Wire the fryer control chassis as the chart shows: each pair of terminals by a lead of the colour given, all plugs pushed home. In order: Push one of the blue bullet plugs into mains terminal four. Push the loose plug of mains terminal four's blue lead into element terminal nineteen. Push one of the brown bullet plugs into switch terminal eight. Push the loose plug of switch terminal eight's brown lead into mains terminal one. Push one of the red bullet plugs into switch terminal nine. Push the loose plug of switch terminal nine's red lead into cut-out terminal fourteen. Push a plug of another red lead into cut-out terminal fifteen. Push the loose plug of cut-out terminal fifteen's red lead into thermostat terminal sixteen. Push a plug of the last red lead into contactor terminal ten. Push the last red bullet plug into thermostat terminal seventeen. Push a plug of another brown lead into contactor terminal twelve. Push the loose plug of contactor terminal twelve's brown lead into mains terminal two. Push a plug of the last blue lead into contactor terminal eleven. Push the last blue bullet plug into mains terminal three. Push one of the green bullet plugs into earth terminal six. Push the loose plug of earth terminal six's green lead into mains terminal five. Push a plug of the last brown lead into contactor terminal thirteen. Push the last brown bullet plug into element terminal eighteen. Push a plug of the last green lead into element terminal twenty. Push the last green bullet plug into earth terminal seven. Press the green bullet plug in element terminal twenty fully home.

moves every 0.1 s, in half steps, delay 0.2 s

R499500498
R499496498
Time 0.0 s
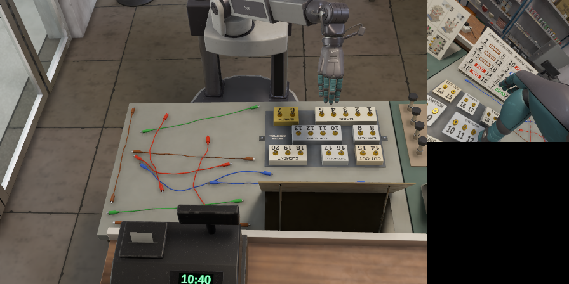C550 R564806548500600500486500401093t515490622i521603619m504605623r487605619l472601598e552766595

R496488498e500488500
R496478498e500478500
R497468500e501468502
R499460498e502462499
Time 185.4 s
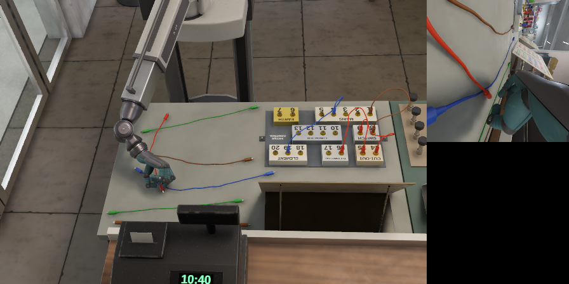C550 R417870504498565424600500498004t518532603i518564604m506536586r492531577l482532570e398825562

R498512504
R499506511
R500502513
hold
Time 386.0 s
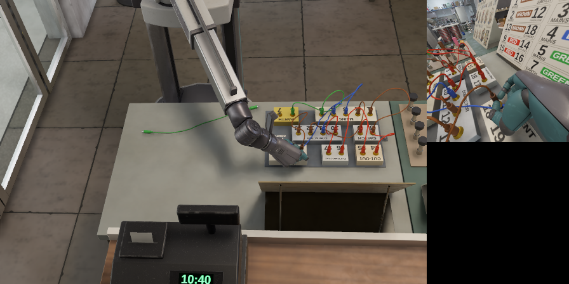C550 R537865533547570554564515425000t520538604i519557601m507533570r492529564l483531556e485821548

R501502502494498508500t498492500i499509503m500503512l500500508
R500500500t498490501i498509503
Rt499493500i499504501m500501505r500501503l500501502
Ri499500500m499501503l500501505
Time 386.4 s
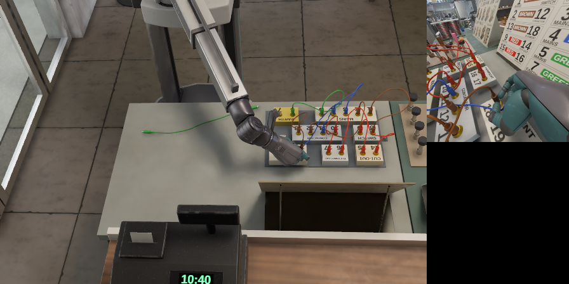C550 R537865534543574551564515425000t518534604i519563604m507534581r491530575l482531565e487819550

Ri500499500
Rl500501502
R503496500t500503500i500497500l500501501
R509490505498500501500t500505500i501495499
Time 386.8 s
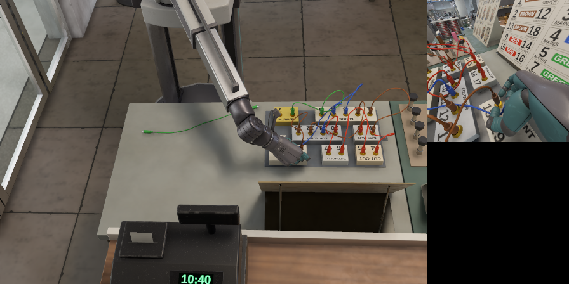C550 R537865534542575551564515425009t517527604i518566605m506536586r491531578l482532570e487819550

R509488505i501495499
R504494502502500499500t501504500i501495499
Ri501495499
Rt500503500i500495499
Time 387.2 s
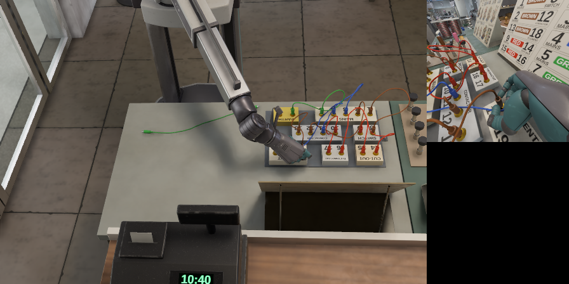C550 R539863534542575551564515425003t517531604i519561605m506536587r491531578l482532570e489817551

R499498498t500503500i501495499
Rt500504497i500496497
Rt502515491i503487490m501499496r500499496l501499498
Rt503524484i505480482m501498496l501499496
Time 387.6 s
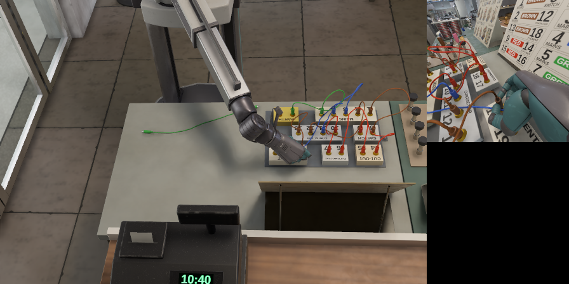C550 R539863534543575551564515425000t517533605i519557604m506536587r491531578l482532570e489817550

R497498500502500499500t504525483i506478481m500498496r500499496l502499496
Rm500498496r500499496l502500496
Rt503521487i505482485m500498496r500499496l502500496
Rt502516490i503485489m500498496r500499496l501499496
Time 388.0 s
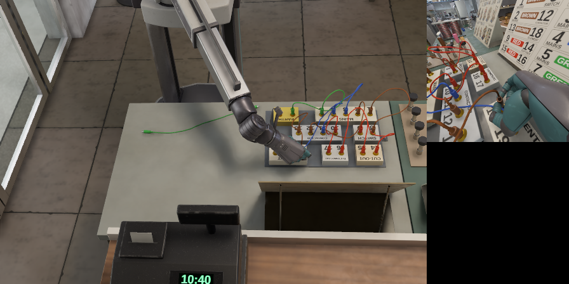C550 R539863535543574552564515425000t517536603i519555602m507535584r491531575l483531566e488817550

R499500498t502512493i503488492m500499496r500499496l500499496
R499500498m500499496r500499496l500499496
R499506498t501512493m500499496r500499496
R497516500m500499496r500499496l500501498
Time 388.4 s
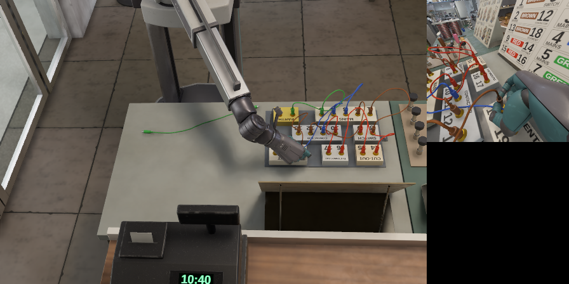C550 R539863534543574552564515425000t518537604i519556604m506533579r492529570l483530560e488817550

R496524501t501513492i503486491m500499496r500500496
R494530499t501516490i504484489m500499496r500500496l500501499
R496530498t501518489i504483488m500500496
R497526500502500499500t500520486i504482486r500500497
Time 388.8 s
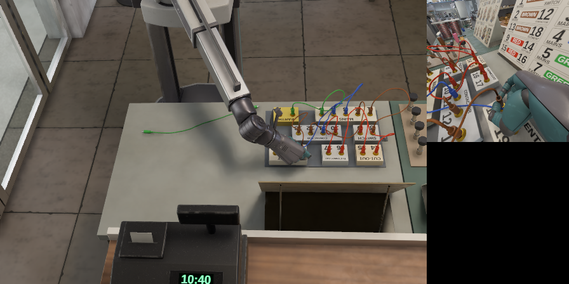C550 R539865535543574551564515425000t520536604i519556602m507532574r492528566l483531557e489819550

Rt501523484i505481485m500501498
R494516502t501525481i505481485
Ri504482486m500500499
Rt500522483i504484488
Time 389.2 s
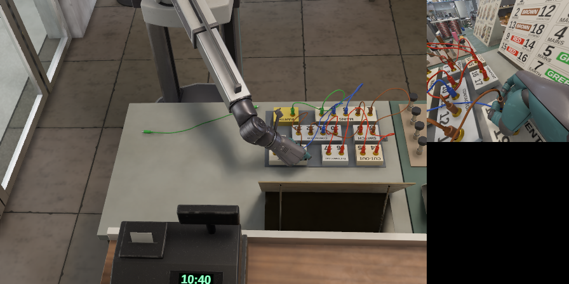C550 R540866534543574551564515425000t521537604i520553599m507532571r492528564l483531556e489820550

Ri504483487
R490516500i504483486
R490520500t499522481
Ri504482485
Rt500522481r500501499
hold
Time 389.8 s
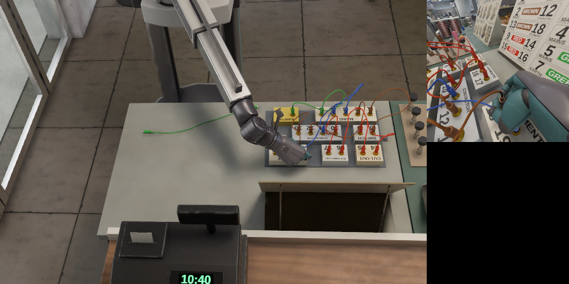C550 R540867535542575551564515425000t522542603i521550599m507532570r492528564l483531556e489821550

hold
R489512499
R489506499
R489504499
Rt500523480
R489506499i505482484
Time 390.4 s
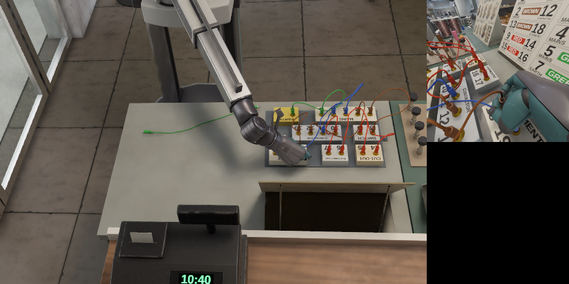C550 R540867535542575551564515425000t522542604i521550600m507532570r492529564l483531556e489820550

Ri505482483
Ri505482484
R489508499t499515487i503488491m500500503r500500502l500500502
Rt497500496i499503501m500502510r499501506l500500508
Rt496491499i497515505m500503511r499502513l500501509
R487508497t496487500i497517505m499503512r499502511l500501511
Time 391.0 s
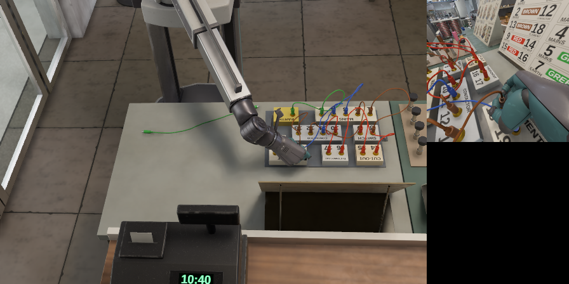C550 R540866535543574551564515425000t522542604i520550600m507532572r492529565l483531557e489820550

Rt495488501i497516504r500502508
Rt496490502i499506501m500501505r500502505l500501502
Rt495493500i500501500l500501502
Rt496496500i501498500m500501501l500500502
